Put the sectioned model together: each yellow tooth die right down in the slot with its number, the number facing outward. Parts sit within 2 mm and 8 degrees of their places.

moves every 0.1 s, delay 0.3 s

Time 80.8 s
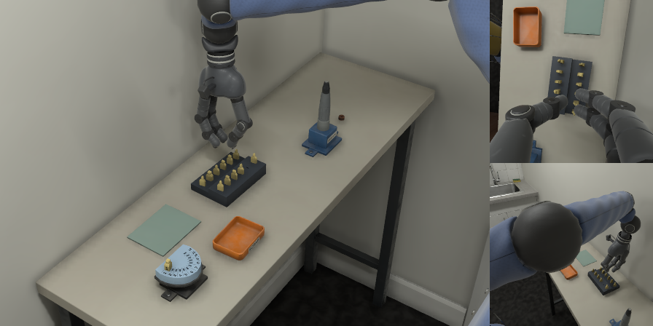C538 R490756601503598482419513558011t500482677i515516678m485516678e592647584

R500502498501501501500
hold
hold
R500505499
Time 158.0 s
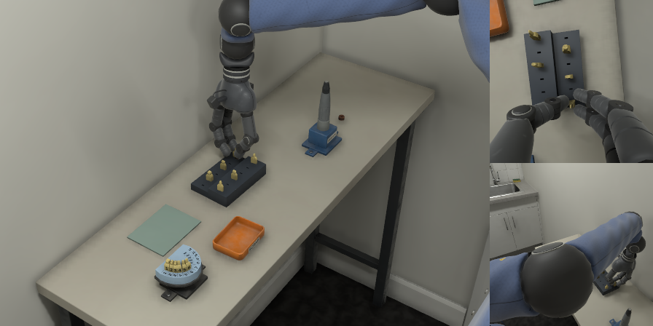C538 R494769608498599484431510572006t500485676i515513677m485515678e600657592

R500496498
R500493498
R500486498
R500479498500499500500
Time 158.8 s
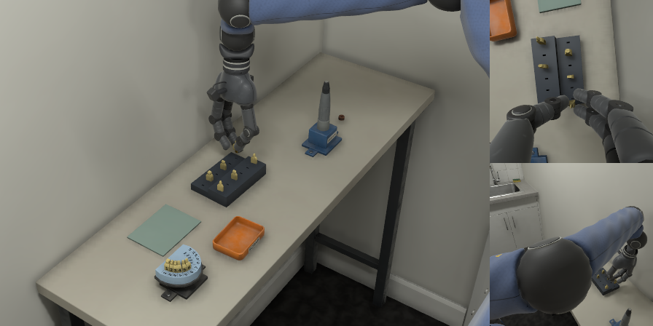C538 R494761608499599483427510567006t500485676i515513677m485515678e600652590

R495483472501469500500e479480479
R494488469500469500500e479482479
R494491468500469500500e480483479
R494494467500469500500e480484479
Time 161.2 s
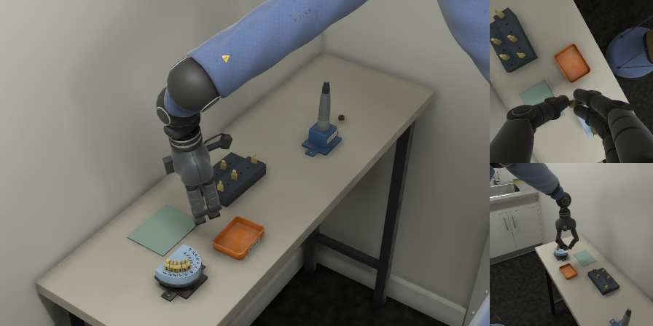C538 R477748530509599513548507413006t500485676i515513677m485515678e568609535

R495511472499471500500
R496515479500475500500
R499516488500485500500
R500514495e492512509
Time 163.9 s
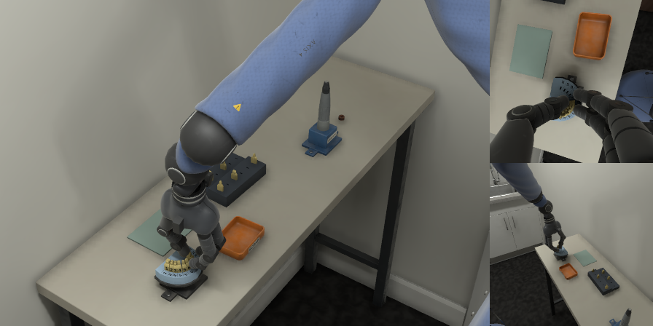C538 R474759514497598519590511457006t500485676i515513677m485514678e562609527

Rt500501500m500499500
Rt500499500i500501500m500501500
Rt500498500i500503500m500502500
Rt500498500m500502500
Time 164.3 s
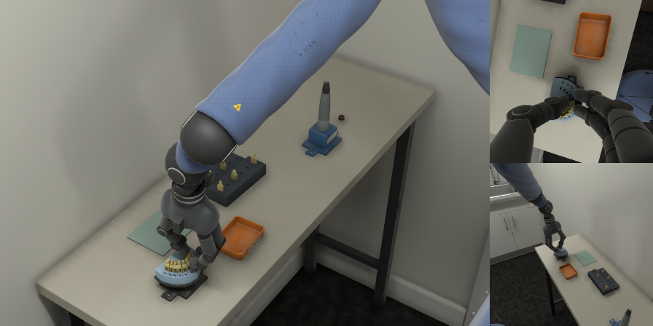C538 R474759514497598519590511457006t500485676i515513677m485514678e562609527

hold
Rt500499500
hold
R500498498
R500495498m500501500
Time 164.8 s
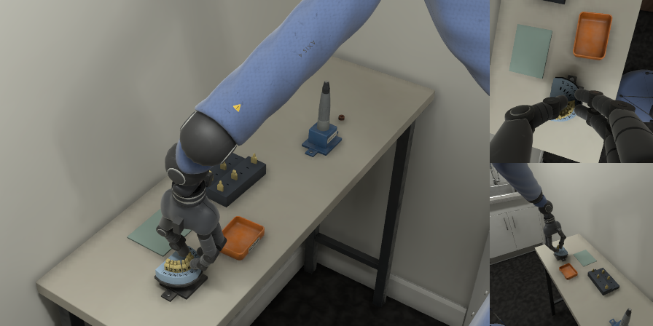C538 R474760514497598519590511457012t500482676i515515677m485517678e561609527

R500492499499500501500i500501501
R501489499497501504500t500499500i500502501
R502488499496503507500
R504490498494504510500
R504494497494504510500
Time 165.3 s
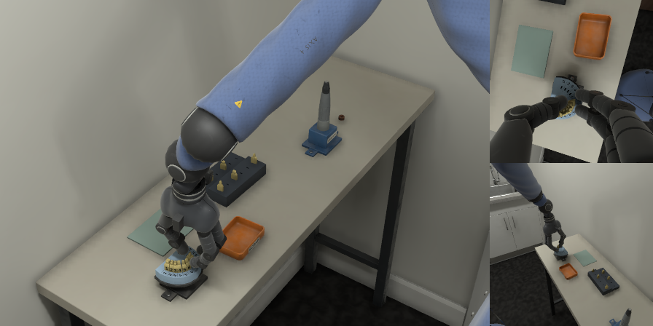C538 R474757513495598517589513456013t500482676i515516678m485517678e565608529

R503497498496502507500e514502518
hold
hold
hold
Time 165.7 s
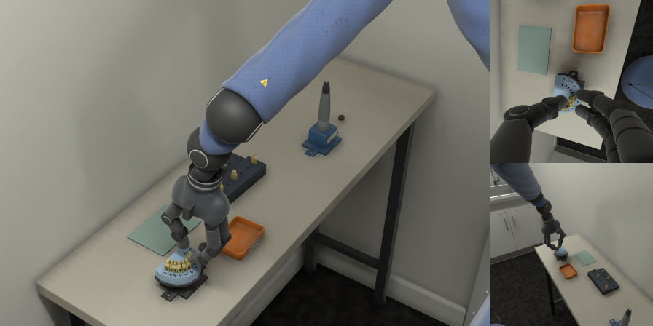C538 R475754513483598511585521451014t500481676i515517678m485518678e573607540

R505498497
R509498494
R509498493
R507499494
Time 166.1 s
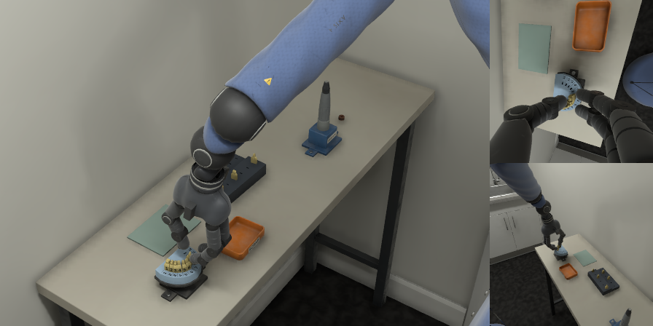C538 R476754512482598511585521451014t500481676i515517678m485518678e574607540

R504501496500500499500
R501502498
R499502499
R500502499
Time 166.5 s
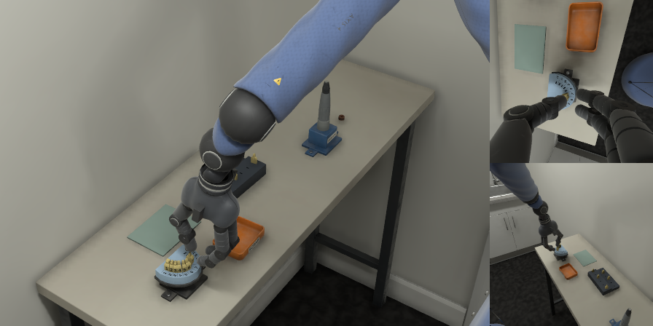C538 R479754510482598511585521451014t500481676i515517678m485518678e576606540

R500503498
R500504497
R500506497
R500507498
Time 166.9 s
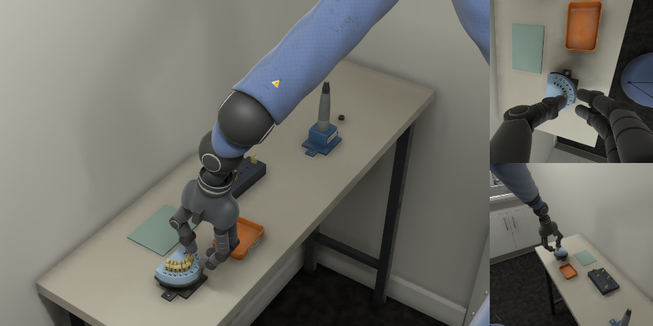C538 R479755511483598511585520451014t500481676i515517678m485518678e575607540

R500508498t500499501
R500509498
R500507499
R500506499t500499502
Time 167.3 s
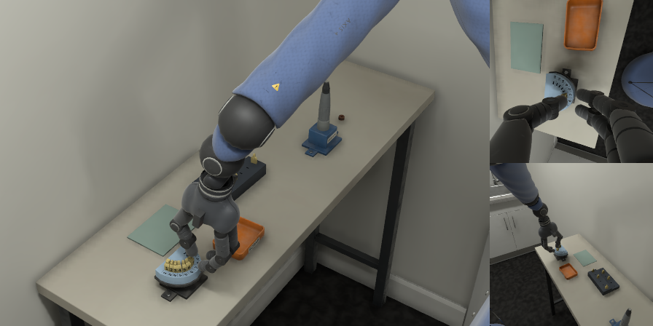C538 R479757510482598511584521451013t500482676i515517678m485518678e574608541

hold
Rt500499502
R501504499
R501493499500502498500e501497497
R500481501500506498500t500498501e505491495
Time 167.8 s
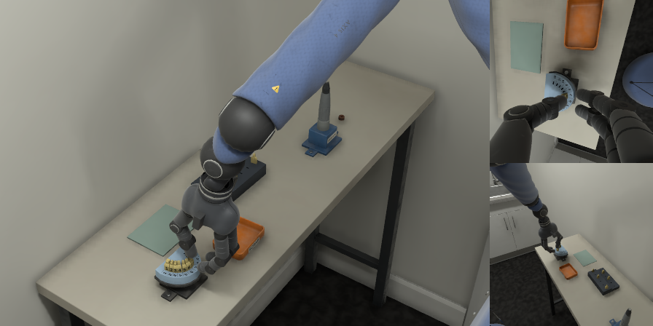C538 R478758510481598511584522451013t500481676i515517678m485518678e573608541

R500479508499516498500t500500499e504494497
R502486516499526498500e500500501
R502493520499531498500e496507504
R501496522499532498500e494509506
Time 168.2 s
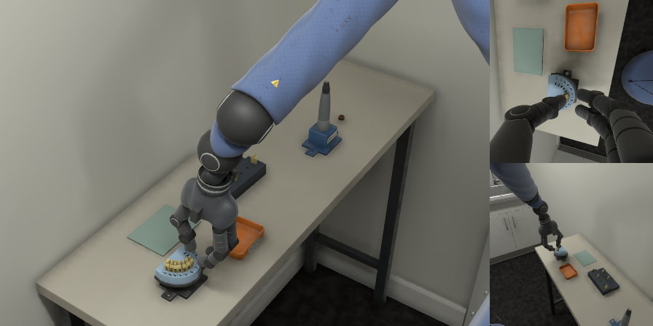C538 R479752512485598513578520441015t500480677i515517678m485518678e575605539

R501497522499531498500e494510507
R502497522499531498500e494511509
R502498522499531498500e495513511
R502498522498531499500e496514513
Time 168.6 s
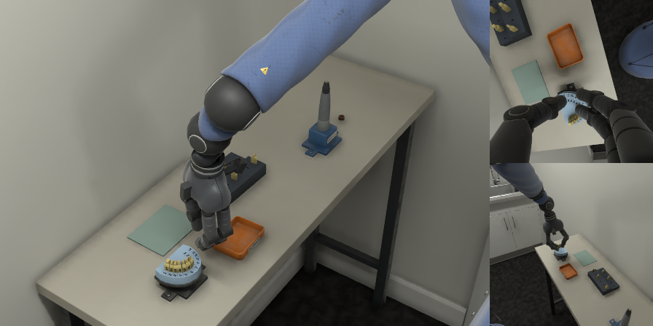C538 R480750522494599515543516411014t500480677i515517678m485518678e574608542

R502498522498531499500e498515514
R502499522498531499500e498516515
R501499522499531499500
R501499522499531499500
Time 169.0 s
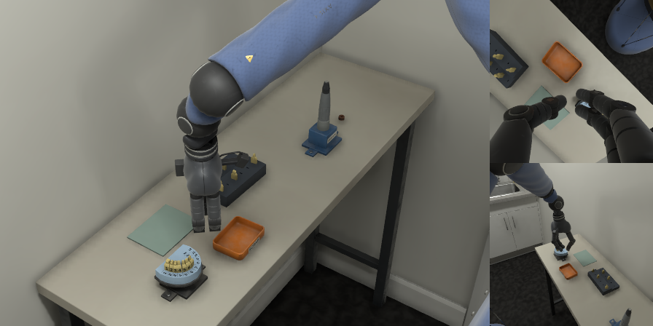C538 R481749532503599513498513401014t500480677i515517678m485518678e574613548

R502499522498531500500
R502499523498531501500e506517521
R503499523498531501500e507516520
R503499521498531501500e507517520
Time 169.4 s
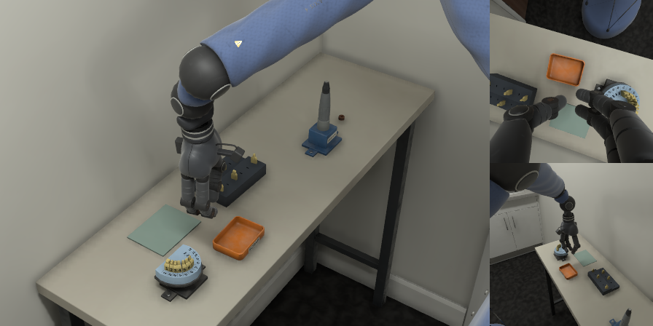C538 R482750542509599507452510413014t500480677i515517678m485518678e576620556

R502499522499531501500e509518521
R502500522499531501500e510519522
R503501523499531501500e512519523
R503502523499531502500e513519522
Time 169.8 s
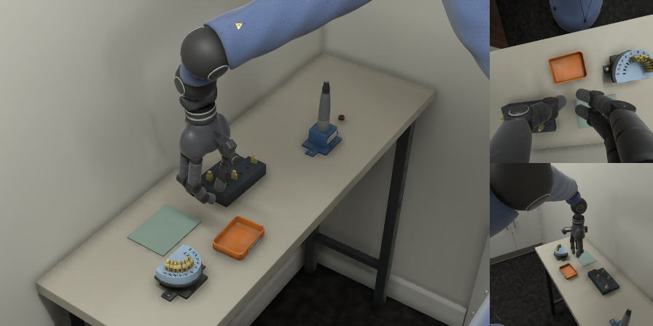C538 R483750553508600500417507444014t500480677i515517678m485518678e581627565

R503503521499531502500e514519521
R503503521499531502500e514520521
R502505521499531502500e514521521
R502508520500531502500e514522520
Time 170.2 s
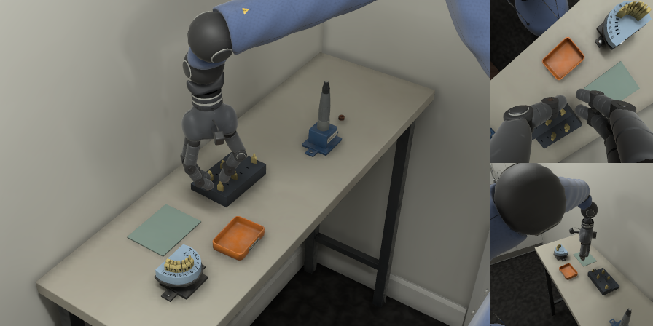C538 R485751563505600495401504489014t500480677i515517678m485518678e587634575

R503512517500531502500e514523519
R502515513500530502500e511523517
R501517508501526502500e509522515
R501517503501520502500e505520512
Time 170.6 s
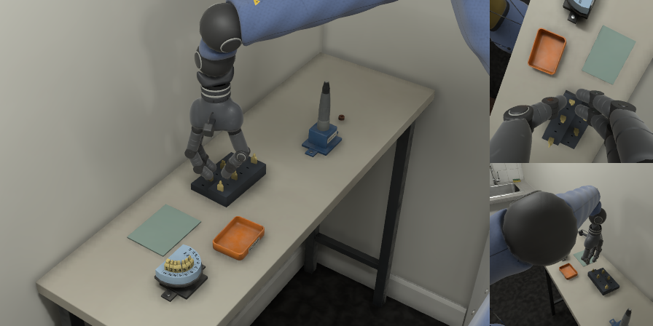C538 R486755572499600493406502535014t500480677i515517678m485518678e594643583

R500511500501512501500e503513507
hold
R500499498500500500500
hold
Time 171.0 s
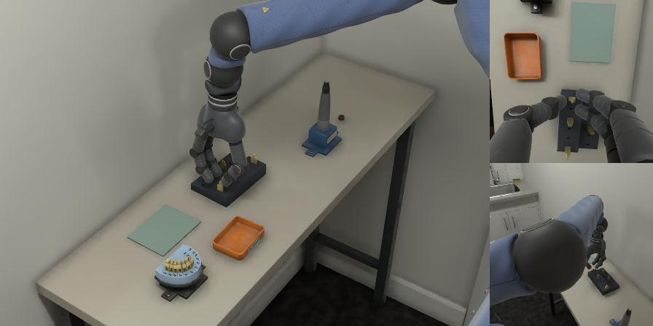C538 R486762575495600495422499562014t500480677i515517678m485518678e597650588

hold
R500504499
R500508499
R500509499
R500507499
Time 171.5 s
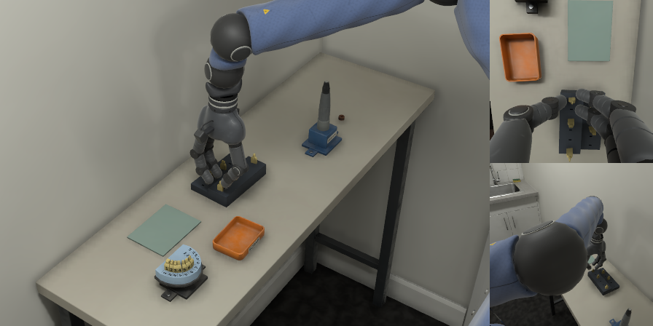C538 R486763575495600495422499562014t500480677i515517678m485518678e597650588

R500505499
R500503499
R500502498
hold
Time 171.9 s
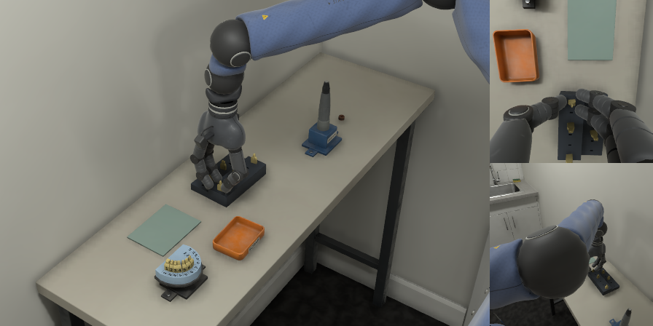C538 R486767575495600495422499562014t500480677i515517678m485518678e596653589

hold
R500499499t500504500i500496500m500496500
Rt500502499i500499499m500498499
Rt500504499i500497499m500497499
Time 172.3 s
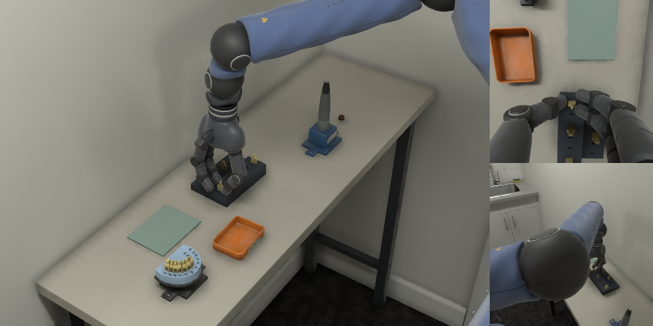C538 R486768575495600495422499562014t500480677i515517678m485517678e596653589

Rt500504499i500497499m500497499
hold
Rt500502499
Rm500496499
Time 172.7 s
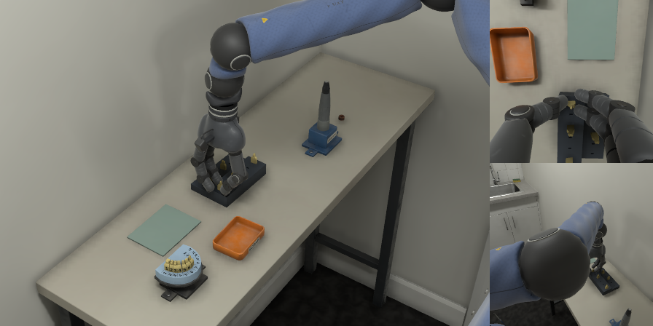C538 R486768575495600495422499562009t500483676i515514677m485515678e596653589

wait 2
R500497498
R500496498m500497499
R500495499
R500495499
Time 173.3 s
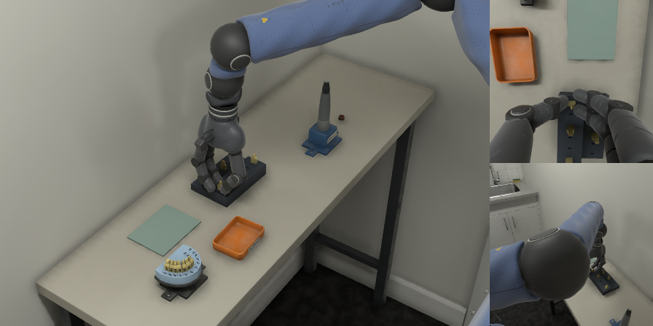C538 R486768575495600495422499562007t500484676i515512677m485515678e596653589

hold
hold
hold
hold
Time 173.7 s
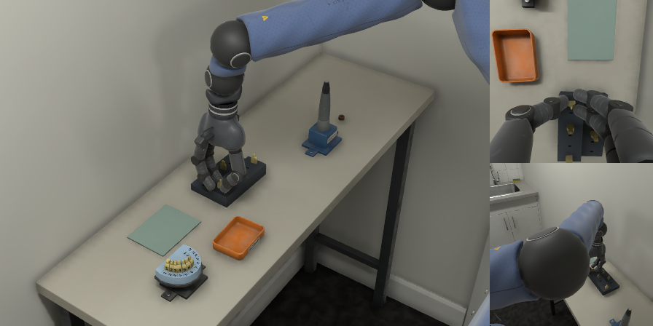C538 R486766575495600495422499562007t500484676i515512677m485515678e596653589

R500498498
hold
R499498498
hold
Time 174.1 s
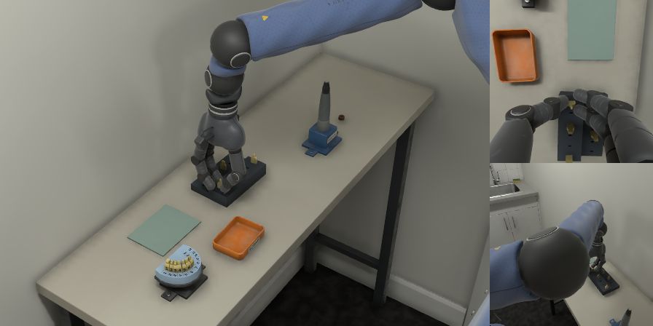C538 R486766575495600495422499562007t500484676i515512677m485515678e596653589

R500498498
hold
hold
R500496499
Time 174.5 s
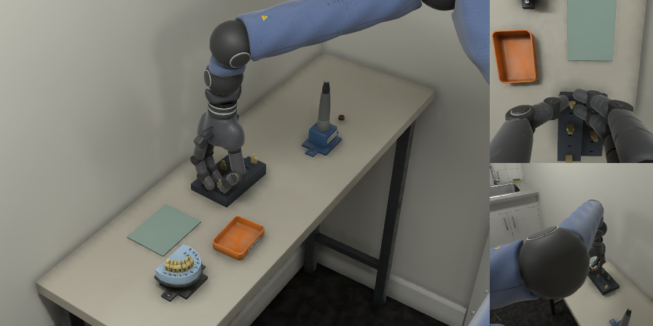C538 R486766575495600495422499562007t500484676i515512677m485515678e596652589

R500493499
R500485498e500492497
R500479498500498500500e500488495
R500476497500489500500e499486493
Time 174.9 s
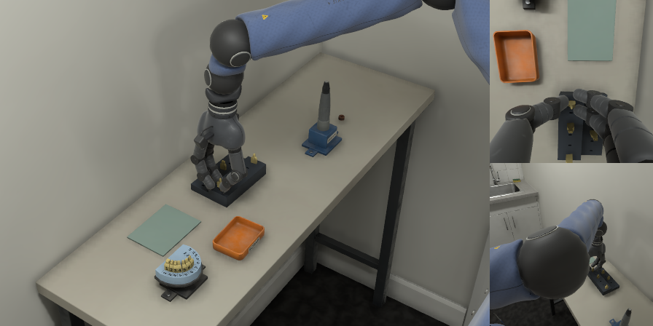C538 R486765575495600495422499562007t500484676i515512677m485515678e596652588

R499478495500479500500e497485491
R498480491500472500500e494484490
R497484487500469500500e491485488
R497487485500468500500e490486487
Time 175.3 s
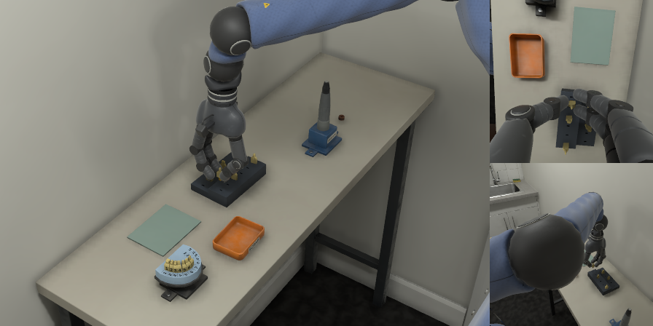C538 R486756574495600494413499549007t500484676i515512677m485515678e597645585

R497490483499468500500e488487486
R496491481499468500500e487487486
R496494480500468500500e485488485
R496495480500468500500e484488484
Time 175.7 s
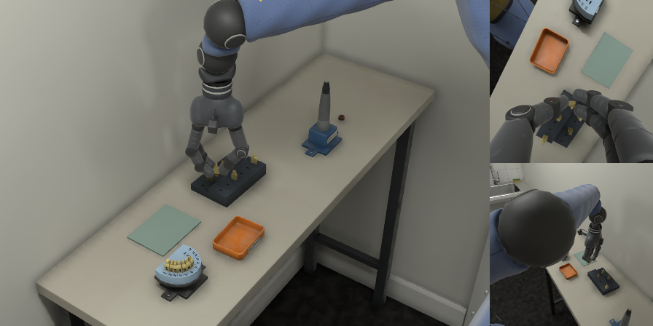C538 R485750568499600491400499503007t500484676i515512677m485515678e593637580

R496495480499468500500e484488483
R496496480500468500500
R496497480500469500500
R496498480500469499500
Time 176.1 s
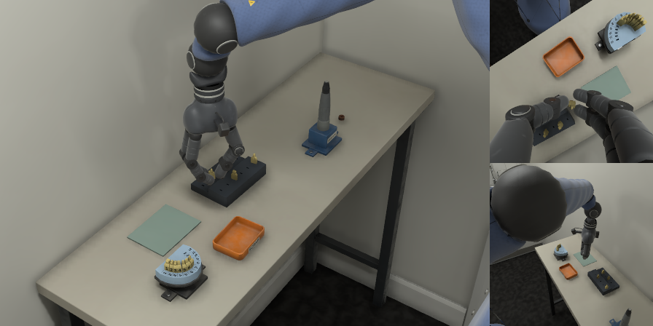C538 R483749560503600491411498455007t500484676i515512677m485515678e587631573

R496497480500468499500e483487477
R496498479500468500500e484486476
R496498479499468500500e485487477
R496498480500468499500
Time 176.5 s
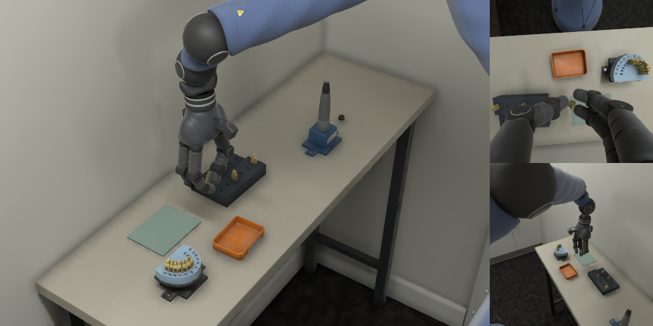C538 R481748553507599493437499422007t500484676i515512677m485515678e582627566

R496499480500468499500
R496500479500468500500
R497500479500468500500
R497499480500468500500e488487474
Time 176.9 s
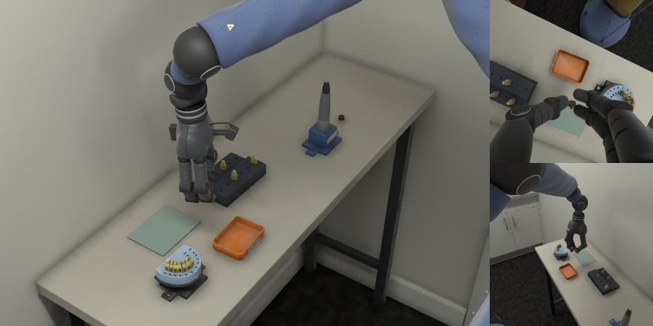C538 R479748544511599497487498401007t500484676i515512677m485515678e574618553

R496499479500468499500
R496499479500468499500
R496500479500469500500
R497501480500469500500
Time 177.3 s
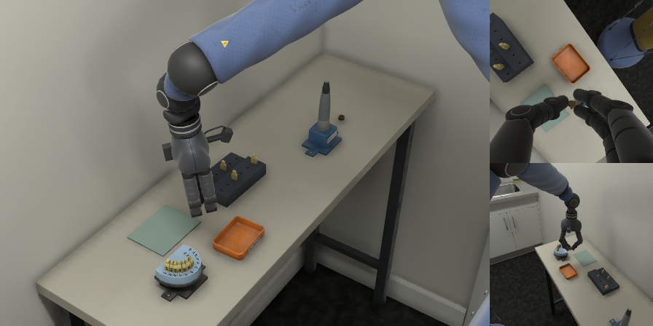C538 R478748537512599502530498405007t500484676i515512677m485515678e571614545

R497502480501468500500e492495483
R497502480501468500500e493499489
R497502480500468500500
R497504480500468500500e494500492
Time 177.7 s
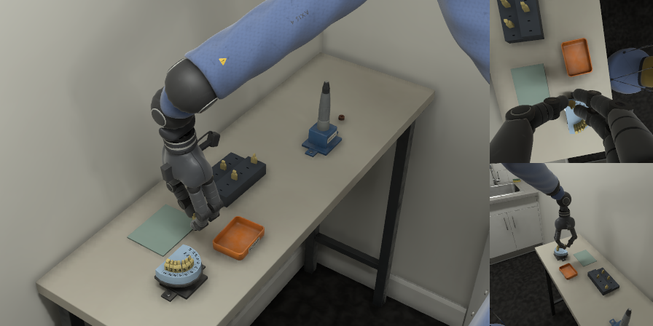C538 R476749527510599508575498434007t500484676i515512677m485515678e566608532

R497505481501469500500e494504497
R498510484501470500500
R499514489500472500500
R499514493500483500500e493510506
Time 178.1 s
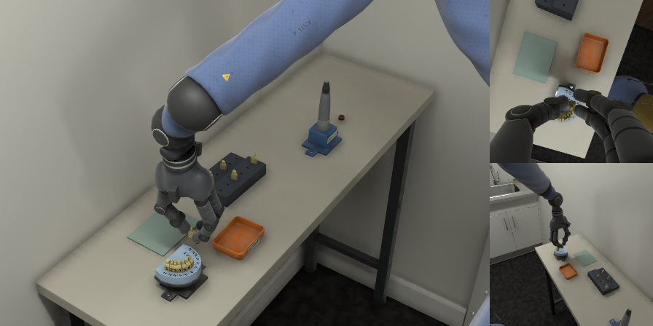C538 R474751519505599513597498477007t500484676i515512677m485515678e565607528

R500513497e492518517
R500509500e495514515
Re497507507
R501498498500500500500
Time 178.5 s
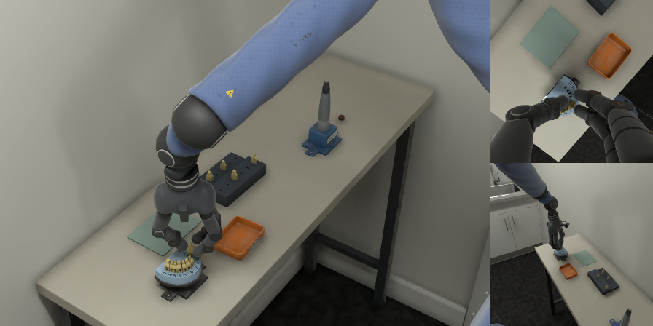C538 R473757516502599514600497503007t500484676i515512677m485515678e562610530

hold
Rt500501500m500496498
R500500499497500502500
R500501498495499503500
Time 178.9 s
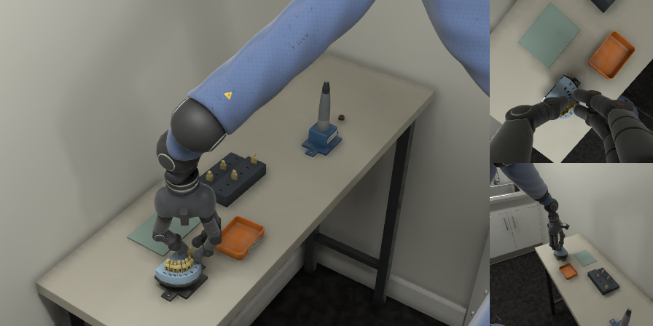C538 R474758516502599514600497503007t500484676i515512677m485515678e562612532

R500501499
R500501498499500501500
R500501497
R500501498
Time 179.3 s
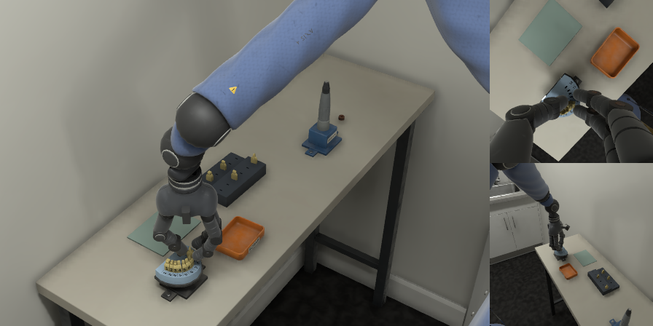C538 R473759516499600509600500504007t500483676i515512677m485514677e564613536

R500501499
R500501499
hold
hold
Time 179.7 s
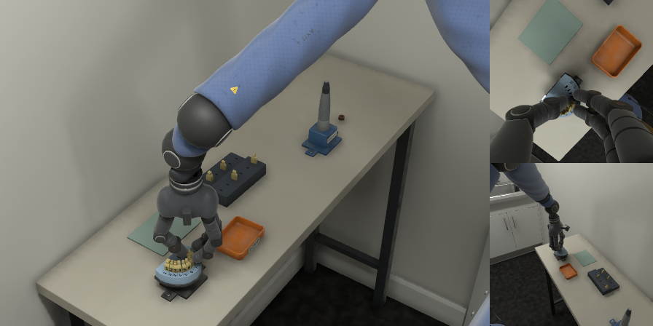C538 R473760516499600509600501504007t500483676i515512677m485514677e564613537

hold
R500498498
R500497499
R501498499501499502500t500503499m500498500
R501499498502498505500
